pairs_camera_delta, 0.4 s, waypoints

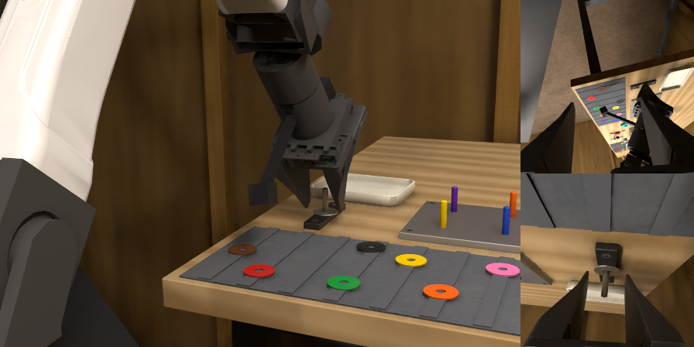R 73 32 801, 36 63 69, -86 -7 51, 42. L -223 -114 769, 55 83 6, 47 -37 80, 75. Camera 249, -3 -97 -24

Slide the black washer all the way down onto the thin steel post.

R: position x=+10 y=-37 z=-41
